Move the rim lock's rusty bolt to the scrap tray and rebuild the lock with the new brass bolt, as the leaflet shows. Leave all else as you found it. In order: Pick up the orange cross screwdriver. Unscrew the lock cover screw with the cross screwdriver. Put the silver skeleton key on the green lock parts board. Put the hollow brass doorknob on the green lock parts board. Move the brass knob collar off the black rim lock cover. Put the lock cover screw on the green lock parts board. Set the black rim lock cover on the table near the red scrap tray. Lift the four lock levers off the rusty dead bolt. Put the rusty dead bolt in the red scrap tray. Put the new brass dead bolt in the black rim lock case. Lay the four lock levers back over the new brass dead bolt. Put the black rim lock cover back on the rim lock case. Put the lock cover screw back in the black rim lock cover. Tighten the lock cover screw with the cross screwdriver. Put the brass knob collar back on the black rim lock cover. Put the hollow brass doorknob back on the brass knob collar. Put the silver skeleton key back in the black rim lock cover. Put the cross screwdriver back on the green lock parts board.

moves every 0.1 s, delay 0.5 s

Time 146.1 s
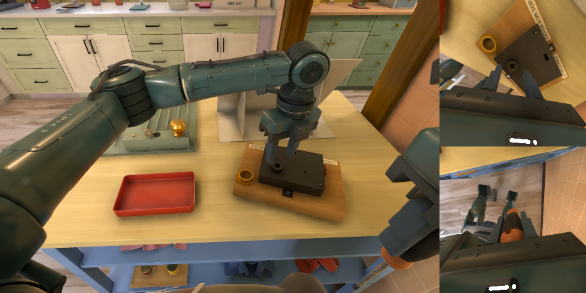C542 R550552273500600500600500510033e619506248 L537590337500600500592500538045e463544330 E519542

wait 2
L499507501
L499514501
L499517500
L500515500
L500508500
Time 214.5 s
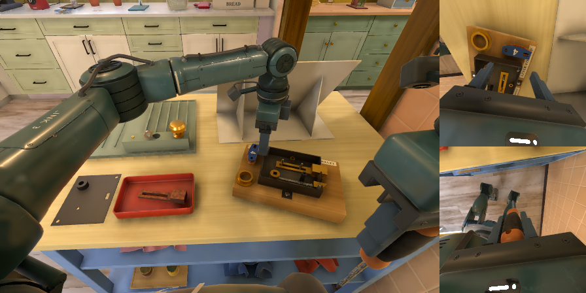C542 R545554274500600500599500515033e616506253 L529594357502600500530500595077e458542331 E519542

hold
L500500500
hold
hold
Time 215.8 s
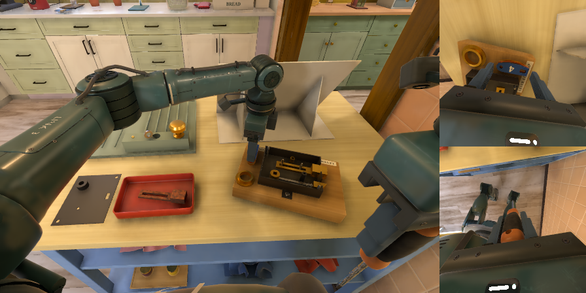C542 R545554274500600500599500515033e616506253 L526602358500600500530500595077e456546331 E519542

L500505500
L500505500
L500505500
L500505500
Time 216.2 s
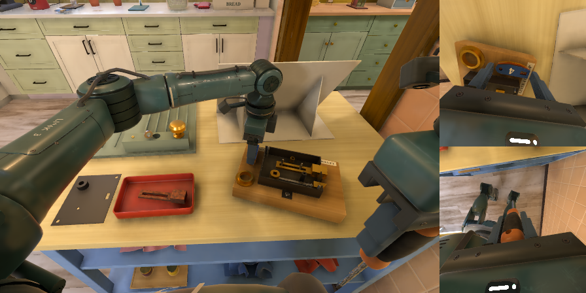C542 R545554274500600500599500515033e616506253 L526604358500600500530500595077e456547330 E519542

L500505500500501501500
L500504500
L501503500500500500500
hold
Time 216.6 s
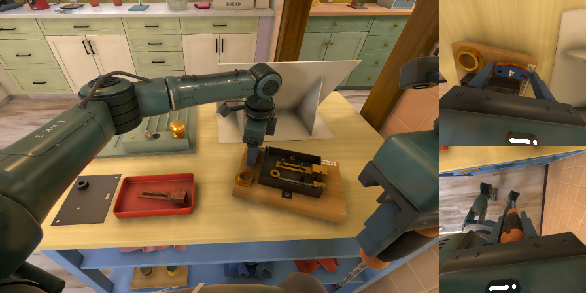C542 R545554274500600500599500515033e616506253 L526606358500600500530500595077e456549330 E519542

L500500500500500500460
L500500500500500500460
L500500500501500500460
L500500500501500500460
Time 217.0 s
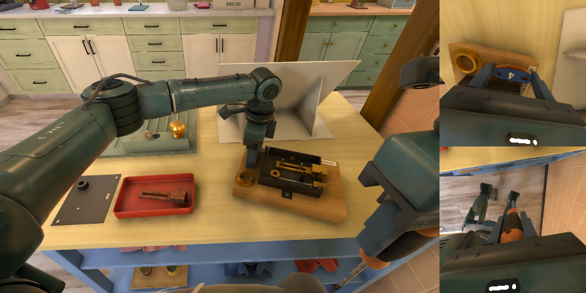C542 R545554274500600500599500515033e616506253 L526608358499600500531500595077e456549330 E519542

L500500500500500500460
L500500500500500500460
L500496500
L500487500
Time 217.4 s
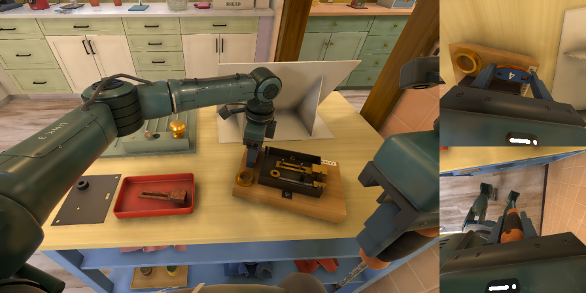C542 R545554274500600500599500515033e616506253 L526608358499600499531501595071e456549330 E519542

L501476500
L504467498
L508467496500506500500
L511479495500520500500
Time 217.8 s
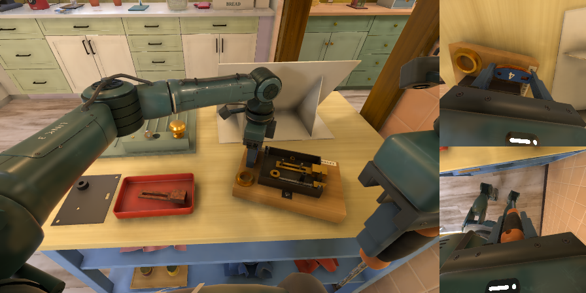C542 R545554274500600500599500515033e616506253 L526608358499600500531501595071e456549330 E519542

L513491494500531500500
L516498492500536500500e515495499
L518499490500536500500
L519499490500536500500
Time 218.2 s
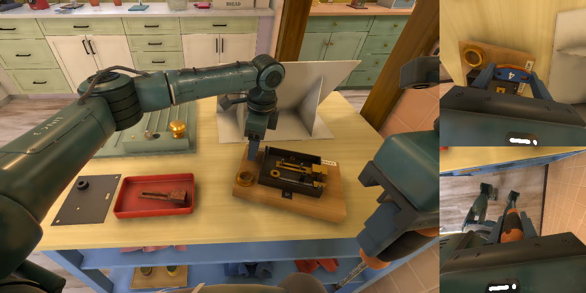C542 R545554274500600500599500515033e616506253 L527597358500600500532500595071e458544330 E519542

L519499491500536500500
L520500490500537501500
L519500490500536501500
L518500491500536500500e516496496
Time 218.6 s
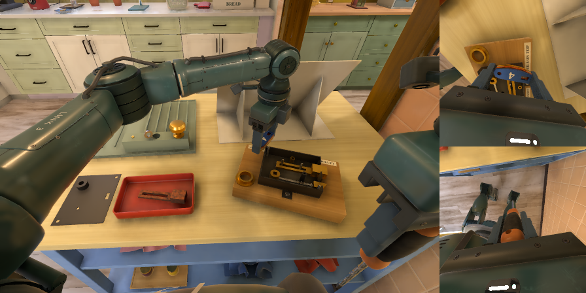C542 R545554274500600500599500514033e616506253 L533593354500600500571500570071e463542330 E519542

L516501492500534500500
L515503492500530500500
L512507494500522500500
L507512497500511500500
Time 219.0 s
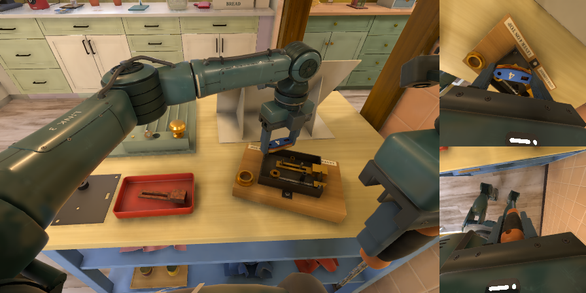C542 R545553274500600500599500515033e616505253 L542593350499600500597501523071e472542328 E519542

L502512499
hold
L500500500
L500499500
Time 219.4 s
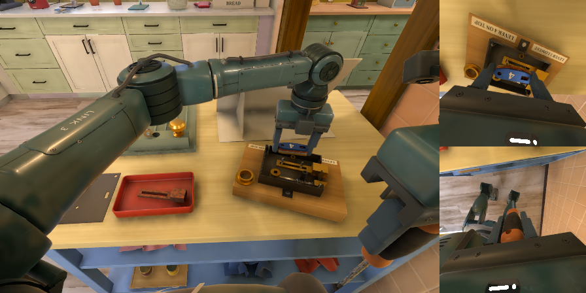C542 R544552274500600500599500515033e616505253 L549593347499600500597501475071e477541326 E519542

hold
hold
hold
hold
